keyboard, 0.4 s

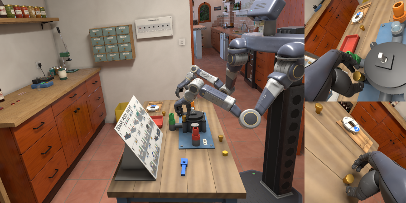R 192 613 1739, 0 100 -1, -100 0 -6, 45, tips 15 17 125, 24 77 126, 7 77 125, -10 40 66, -21 39 59. L 135 550 1208, 0 100 1, 63 1 -78, 32, tips 16 -23 124, 24 -70 125, 6 -70 125, -10 -40 62, -21 -39 57. Base. Camera 659, -3 34 94, 100 10 0

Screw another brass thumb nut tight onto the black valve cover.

L> x8 thumb -1 -4 0 index 0 5 0 middle 1 5 0 ring 0 0 3 little 0 0 1
